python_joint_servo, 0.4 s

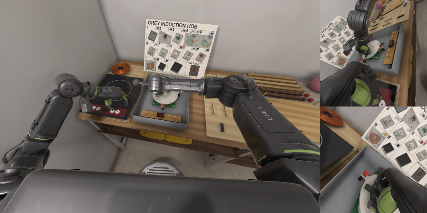R joints 79 7 -99 82 38 -78 94, 557 38 40, 7 -1 -100, 99 -15 7, 3, tips 18 34 106, 19 58 108, 6 45 63, -10 43 56, -22 42 51. L joints 18 47 -8 125 71 -85 -16, 399 224 108, 3 -1 -100, -59 81 -3, 37, tips 15 -21 124, 23 -73 125, 7 -72 125, -10 -40 66, -22 -39 60. Torso joints 443. Base. Head 3 55. Camera 95 6 551, 57 3 -82, 5 -100 0
right.servo_j([1.383, 0.115, -1.725, 1.428, 0.670, -1.368, 1.647])
right.gripper.move(0.003)
right.move_thumb(0.018, 0.034, 0.106)
right.move_index(0.019, 0.058, 0.108)
right.move_middle(0.006, 0.045, 0.063)
right.move_ring(-0.010, 0.043, 0.056)
right.move_little(-0.022, 0.042, 0.051)
left.servo_j([0.313, 0.825, -0.131, 2.176, 1.240, -1.488, -0.274])
left.gripper.move(0.037)
left.move_thumb(0.015, -0.021, 0.124)
left.move_index(0.023, -0.073, 0.125)
left.move_middle(0.007, -0.072, 0.125)
left.move_ring(-0.010, -0.040, 0.066)
left.move_little(-0.022, -0.039, 0.060)
torso.move(0.443)
base.move(0.000, 0.000, 0.000)
head.move(0.048, 0.957)

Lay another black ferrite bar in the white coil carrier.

right.gripper.move(0.012)
right.move_thumb(0.018, 0.026, 0.106)
right.move_index(0.019, 0.066, 0.107)
right.move_middle(0.006, 0.045, 0.064)
right.move_ring(-0.010, 0.043, 0.057)
right.move_little(-0.022, 0.042, 0.052)
left.move_little(-0.021, -0.039, 0.060)
